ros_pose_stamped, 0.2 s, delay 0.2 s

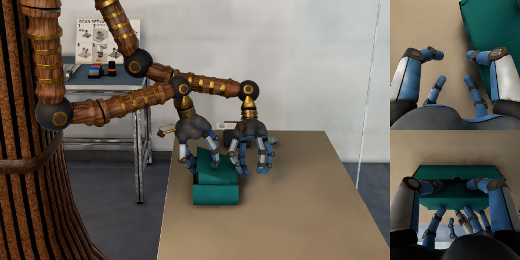R 503 3 911, 30 1 -95, 67 71 22, 81, tips 0 -51 179, 51 -1 180, -1 49 179, -49 1 179. L 675 33 870, 5 -49 -87, -92 -36 15, 78, tips 0 49 179, 49 0 179, 0 -48 179, -49 0 179. Base. Camera 518 -1684 1702, -3 93 -37, 100 3 0
right_pose: {position: {x: 0.5031, y: 0.0030, z: 0.9108}, orientation: {x: 0.373, y: 0.915, z: 0.060, w: 0.140}}
right_gripper: {position: 0.0805}
right_thumb: {thumb_x: 0.0000, thumb_y: -0.0508, thumb_z: 0.1793}
right_index: {index_x: 0.0505, index_y: -0.0006, index_z: 0.1795}
right_middle: {middle_x: -0.0008, middle_y: 0.0494, middle_z: 0.1791}
right_ring: {ring_x: -0.0493, ring_y: 0.0008, ring_z: 0.1789}
left_pose: {position: {x: 0.6755, y: 0.0333, z: 0.8696}, orientation: {x: 0.808, y: -0.530, z: 0.163, w: 0.198}}
left_gripper: {position: 0.0779}
left_thumb: {thumb_x: 0.0000, thumb_y: 0.0490, thumb_z: 0.1789}
left_index: {index_x: 0.0489, index_y: 0.0002, index_z: 0.1789}
left_middle: {middle_x: 0.0000, middle_y: -0.0485, middle_z: 0.1789}
left_ring: {ring_x: -0.0486, ring_y: 0.0002, ring_z: 0.1789}
base: {forward: 0.0000, left: 0.0000, turn_left: 0.000}

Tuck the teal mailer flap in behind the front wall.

right_pose: {position: {x: 0.4894, y: 0.0025, z: 0.9150}, orientation: {x: 0.373, y: 0.914, z: 0.062, w: 0.145}}
right_gripper: {position: 0.0727}
right_thumb: {thumb_x: 0.0000, thumb_y: -0.0447, thumb_z: 0.1772}
right_index: {index_x: 0.0455, index_y: 0.0026, index_z: 0.1785}
right_middle: {middle_x: 0.0015, middle_y: 0.0474, middle_z: 0.1792}
right_ring: {ring_x: -0.0479, ring_y: -0.0013, ring_z: 0.1796}
left_pose: {position: {x: 0.6790, y: 0.0377, z: 0.8747}, orientation: {x: 0.808, y: -0.530, z: 0.163, w: 0.198}}
left_gripper: {position: 0.0782}
left_thumb: {thumb_x: 0.0000, thumb_y: 0.0492, thumb_z: 0.1789}
left_index: {index_x: 0.0481, index_y: 0.0002, index_z: 0.1788}
left_middle: {middle_x: 0.0000, middle_y: -0.0483, middle_z: 0.1789}
left_ring: {ring_x: -0.0486, ring_y: 0.0002, ring_z: 0.1788}
base: {forward: 0.0001, left: 0.0000, turn_left: 0.000}
